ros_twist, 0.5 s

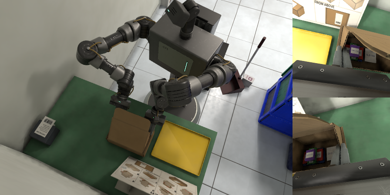R 549 -108 129, 78 19 -60, 24 -97 0, 2. L 500 106 131, 67 16 -73, 23 -97 -1, 2. Base. Camera 794 308 1310, -35 -27 -90, -60 80 -1

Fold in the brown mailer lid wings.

right_twist: {linear: {x: 0.000, y: 0.000, z: 0.000}, angular: {x: 0.00, y: 0.00, z: 0.00}}
right_gripper: {position: 0.000}
left_twist: {linear: {x: -0.001, y: 0.001, z: 0.000}, angular: {x: 0.01, y: 0.00, z: 0.00}}
left_gripper: {position: 0.075}
cmd_vel: {linear: {x: 0.000, y: 0.000}, angular: {z: 0.000}}
